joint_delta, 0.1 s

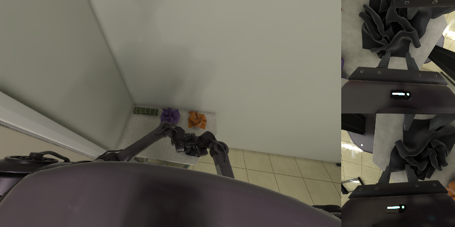R joints -14 1 -7 96 -38 -82 -67, 343 -122 829, -4 9 -99, 93 36 0, 42. L joints 12 9 -44 81 -56 -68 23, 359 -13 828, 3 -10 -99, -97 -26 0, 43. Torso joints 900. Base. Head 9 57. Camera 123 10 1598, 53 8 -84, 15 -99 0

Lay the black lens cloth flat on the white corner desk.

R504513486483510521505500 L508507477484532522487500 B500500500
